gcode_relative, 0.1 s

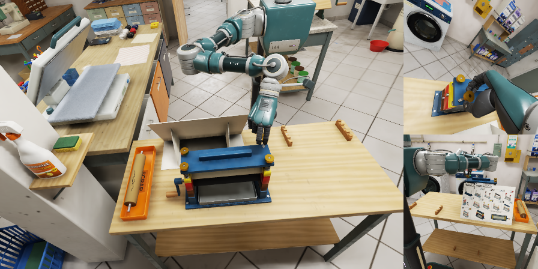R 591 -156 1111, 3 -1 -100, 90 -43 3, 23, tips 15 28 124, 24 66 125, 7 66 125, -10 42 58, -21 41 52. Base. Camera 1078 -307 1630, -70 -8 -71, -2 99 -10

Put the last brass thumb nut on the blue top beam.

G91 G1 X0.3 Y-0.6 Z-0.4 A-0.1 B0.2 C-0.2 S8.0
